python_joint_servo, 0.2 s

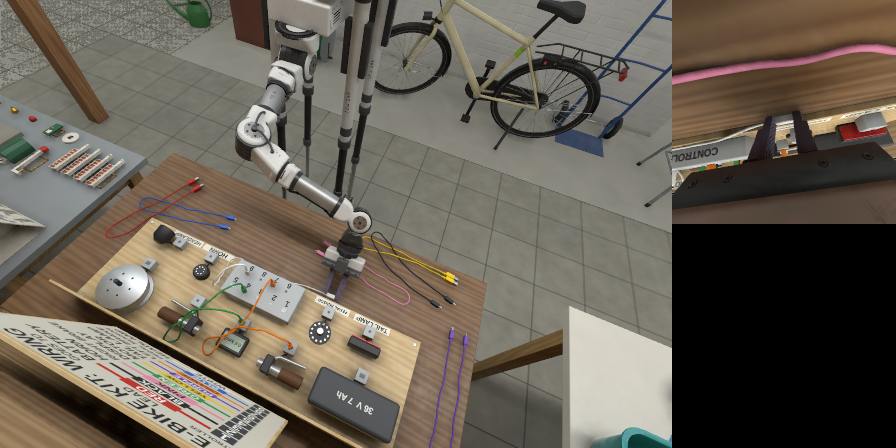R joints -2 85 -106 86 -140 77 101, 791 395 816, 70 1 -71, -1 100 0, 25. Torso joints 641. Base. Camera 1123 470 1658, -54 -16 -83, -40 91 9
arm.servo_j([-0.042, 1.485, -1.854, 1.496, -2.438, 1.351, 1.758])
arm.gripper.move(0.025)
torso.move(0.641)
base.move(0.000, 0.000, 0.000)

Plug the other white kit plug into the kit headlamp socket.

arm.servo_j([-0.039, 1.485, -1.853, 1.530, -2.442, 1.376, 1.779])
arm.gripper.move(0.000)
